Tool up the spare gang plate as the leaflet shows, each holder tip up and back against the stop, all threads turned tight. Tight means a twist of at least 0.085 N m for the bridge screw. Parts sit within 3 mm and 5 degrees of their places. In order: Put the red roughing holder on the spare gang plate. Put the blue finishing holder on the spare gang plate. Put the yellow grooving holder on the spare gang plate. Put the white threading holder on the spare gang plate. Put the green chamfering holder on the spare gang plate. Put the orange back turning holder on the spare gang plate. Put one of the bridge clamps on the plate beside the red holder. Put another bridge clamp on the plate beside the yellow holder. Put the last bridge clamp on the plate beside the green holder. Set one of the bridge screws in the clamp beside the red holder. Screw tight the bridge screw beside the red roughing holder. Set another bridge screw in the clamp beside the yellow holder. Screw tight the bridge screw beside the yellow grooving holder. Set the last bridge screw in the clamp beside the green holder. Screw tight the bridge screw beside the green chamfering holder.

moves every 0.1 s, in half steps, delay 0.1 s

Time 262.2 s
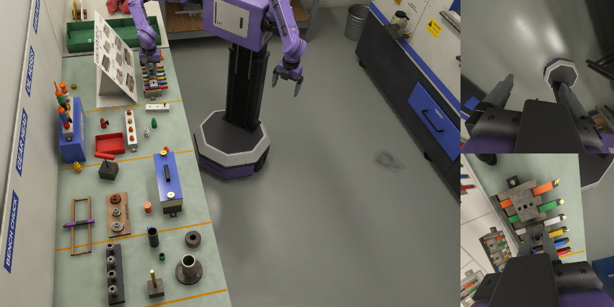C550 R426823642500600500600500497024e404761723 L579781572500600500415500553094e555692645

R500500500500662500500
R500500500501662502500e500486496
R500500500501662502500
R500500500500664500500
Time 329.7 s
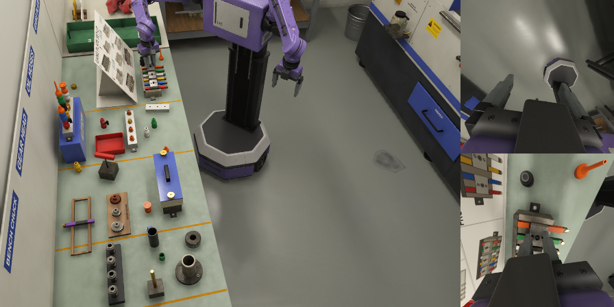C550 R422824658500600500586500550011e406773740 L579781572500600500415500553094e555692645

R500500500500656500500e498490501
R500500500500660500500
R500500500500662500500
R500500500500662500500e499492498
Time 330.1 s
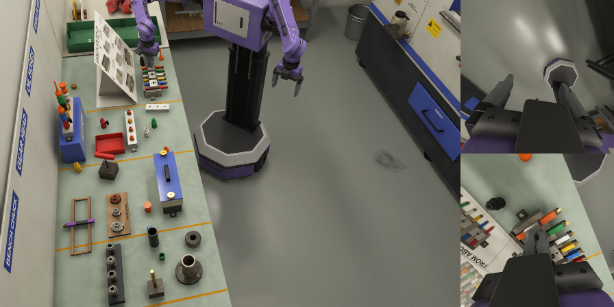C550 R422824658500600500595500470009e406772740 L579781572500600500415500553094e555692645

R500500500500662500500
R500500500500662500500
R500500500500662500500e499492498
R500500500500662500500
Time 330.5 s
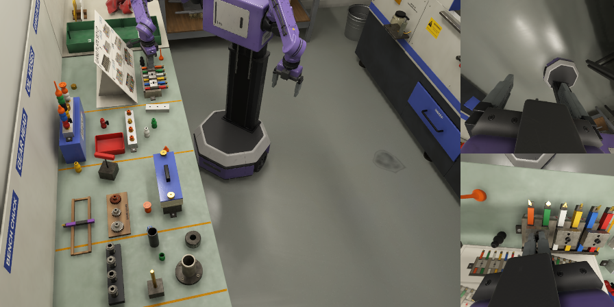C550 R422824658500600500537500407009e406770740 L579781572500600500415500553094e555692645

R500500500500662500500
R500500500502662499500e499494498
R500500500502662499500
R500500500502662499500
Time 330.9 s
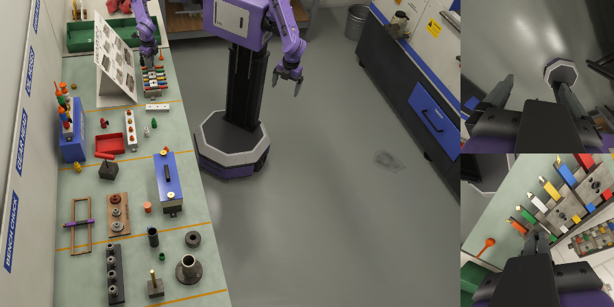C550 R422824658500600500451500413009e405768740 L579781572500600500415500553094e555692645

R500500500501662502500e498494501
R500500500501660502500
R500500500501662502500
R500500500500662500500
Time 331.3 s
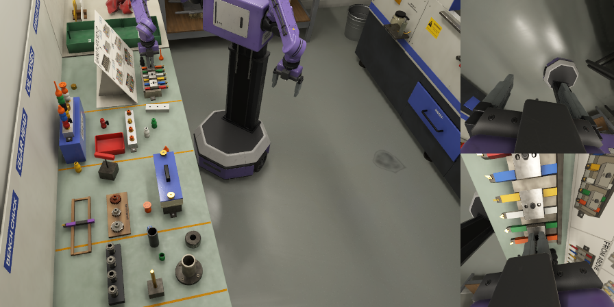C550 R422824658500600500402500482008e405767740 L579781573500600500415500553094e555691645

R500500500500454500500e500504504
hold
R500500500500382500500
hold
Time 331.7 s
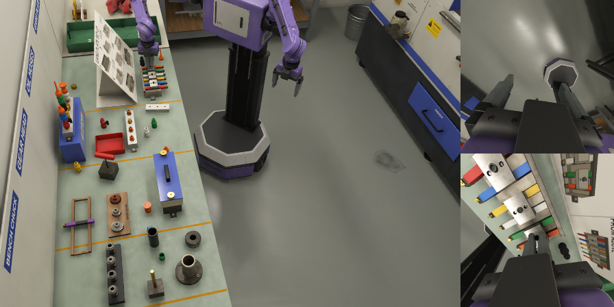C550 R422824658500600500400500497009e405766740 L579781572500600500415500553094e555691645

hold
R500474500500490500540
R500444500500498500540
R505404501500500500538
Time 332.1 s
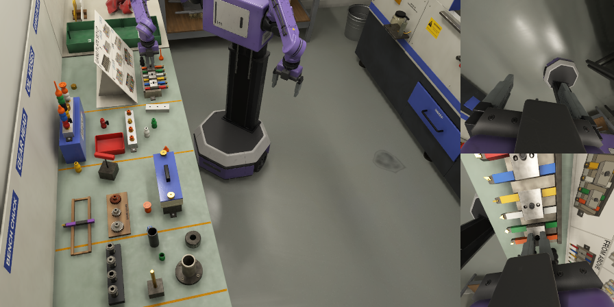C550 R422822658500600501404500473028e405767740 L578781572500600500415500553094e555691645

R515384505
R525376506
R533378509e495464484
R535396508e496470481
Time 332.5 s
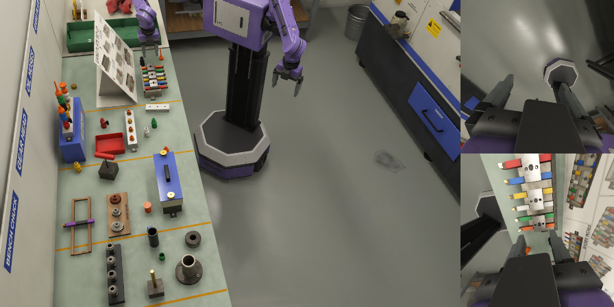C550 R424805659500600500404500474050e405762739 L579781573500600500415500553094e555691645

R533416509500500500500e498478485
R525448506
R514474504
hold
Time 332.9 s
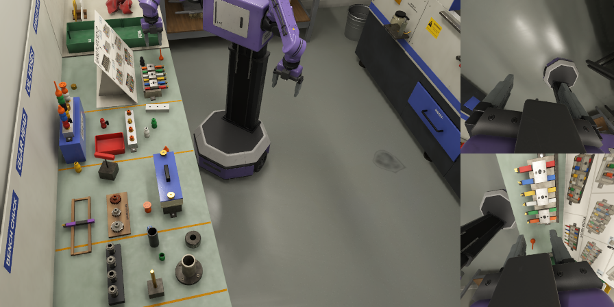C550 R429792660500600500404500473050e404758737 L579781572500600500415500553094e555691645

R500498500
hold
hold
hold
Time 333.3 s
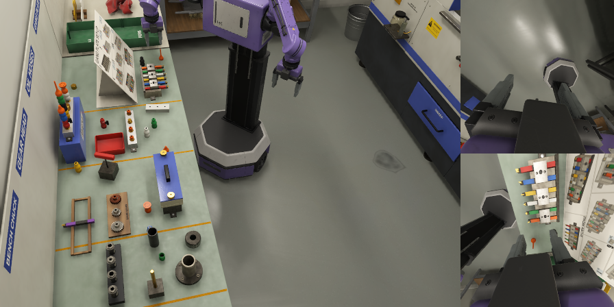C550 R429791660500600500404500474050e404757737 L578781572500600500415500553094e555691645

hold
hold
hold
hold
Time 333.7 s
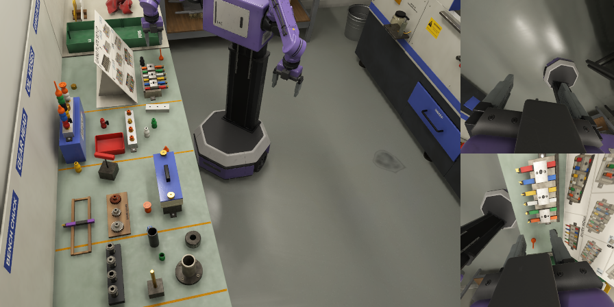C550 R429791660500600500404500474050e404757737 L579781572500600500415500553094e555691645

hold
hold
hold
hold
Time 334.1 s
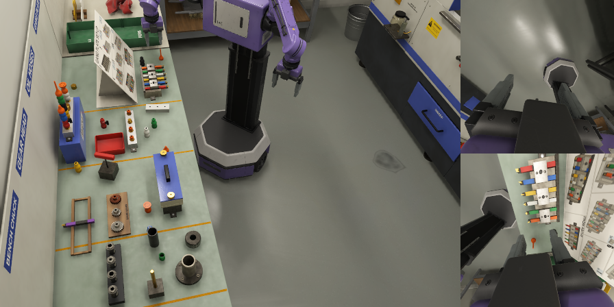C550 R429791660500600500404500474050e404757737 L579781572500600500415500553094e555691645

done
